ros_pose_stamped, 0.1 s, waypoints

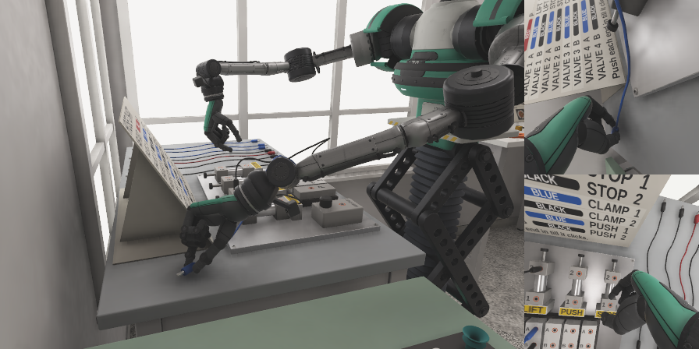R 535 -215 126, -64 38 -67, 60 -30 -74, 14, tips 15 26 124, 15 67 126, 6 44 75, -10 40 66, -21 39 60. L 710 230 24, 56 39 -73, -56 83 1, 0, tips 15 -36 124, 17 -59 126, 6 -44 67, -10 -40 60, -21 -40 54. Base. Camera 761 782 365, -29 -91 -31, -95 30 0
right_pose: {position: {x: 0.5349, y: -0.2150, z: 0.1262}, orientation: {x: -0.782, y: -0.472, z: 0.190, w: 0.359}}
right_gripper: {position: 0.0144}
right_thumb: {thumb_x: 0.0151, thumb_y: 0.0259, thumb_z: 0.1244}
right_index: {index_x: 0.0153, index_y: 0.0671, index_z: 0.1257}
right_middle: {middle_x: 0.0058, middle_y: 0.0435, middle_z: 0.0745}
right_ring: {ring_x: -0.0095, ring_y: 0.0403, ring_z: 0.0656}
right_little: {little_x: -0.0213, little_y: 0.0391, little_z: 0.0598}
left_pose: {position: {x: 0.7101, y: 0.2303, z: 0.0241}, orientation: {x: -0.270, y: 0.891, z: 0.111, w: 0.348}}
left_gripper: {position: 0.0004}
left_thumb: {thumb_x: 0.0147, thumb_y: -0.0360, thumb_z: 0.1243}
left_index: {index_x: 0.0171, index_y: -0.0588, index_z: 0.1262}
left_middle: {middle_x: 0.0063, middle_y: -0.0439, middle_z: 0.0673}
left_ring: {ring_x: -0.0096, ring_y: -0.0402, ring_z: 0.0596}
left_little: {little_x: -0.0211, little_y: -0.0395, little_z: 0.0537}
base: {forward: 0.0000, left: 0.0000, turn_left: 0.000}

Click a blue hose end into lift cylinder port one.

right_pose: {position: {x: 0.5345, y: -0.2150, z: 0.1270}, orientation: {x: -0.783, y: -0.474, z: 0.185, w: 0.358}}
right_gripper: {position: 0.0146}
right_thumb: {thumb_x: 0.0152, thumb_y: 0.0258, thumb_z: 0.1244}
right_index: {index_x: 0.0151, index_y: 0.0675, index_z: 0.1257}
right_middle: {middle_x: 0.0057, middle_y: 0.0434, middle_z: 0.0745}
right_ring: {ring_x: -0.0096, ring_y: 0.0398, ring_z: 0.0648}
right_little: {little_x: -0.0207, little_y: 0.0392, little_z: 0.0593}
left_pose: {position: {x: 0.6827, y: 0.2257, z: 0.0474}, orientation: {x: -0.133, y: 0.920, z: 0.091, w: 0.357}}
left_gripper: {position: 0.0000}
left_thumb: {thumb_x: 0.0167, thumb_y: -0.0530, thumb_z: 0.1183}
left_index: {index_x: 0.0190, index_y: -0.0399, index_z: 0.1192}
left_middle: {middle_x: 0.0063, middle_y: -0.0439, middle_z: 0.0634}
left_ring: {ring_x: -0.0096, ring_y: -0.0412, ring_z: 0.0575}
left_little: {little_x: -0.0211, little_y: -0.0405, little_z: 0.0524}
base: {forward: -0.0003, left: 0.0000, turn_left: -0.001}
